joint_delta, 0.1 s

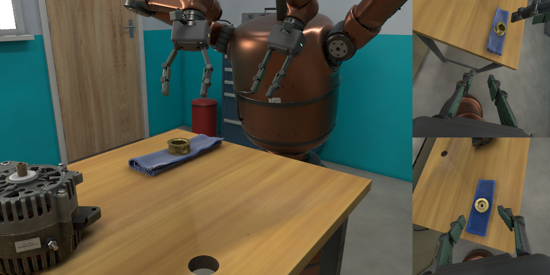R joints 123 53 -83 117 85 -69 -112, 672 31 922, 43 22 -87, 45 -89 0, 90. L joints 170 78 -127 144 -82 52 -86, 437 129 904, 48 -16 -86, 2 -98 19, 40. Torso joints 168. Camera 1341 660 1103, -73 -61 -32, -64 77 0

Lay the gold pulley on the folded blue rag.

R502501501500506497498500 L500500500500500500501500
